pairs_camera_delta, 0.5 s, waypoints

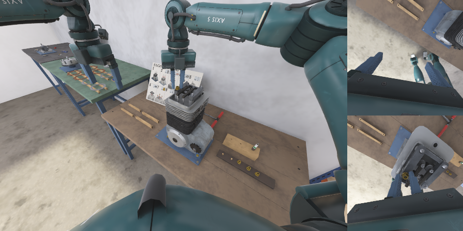R 14 -121 456, 0 74 68, 99 -8 9, 21. L -244 -119 416, 0 73 68, 94 23 -25, 110. Base. Head -7 43. Camera 582, 0 -73 -68

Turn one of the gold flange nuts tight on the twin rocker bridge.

R: position x=+0 y=+1 z=+0 rotation rx=+0.0 ry=-50.0 rz=-45.9 | L: position x=+0 y=+0 z=+0 rotation rx=+0.0 ry=+0.0 rz=+0.0 | base forward=+0 left=+0 turn_left=+0.0 | head pan=+0.2 tilt=+0.0
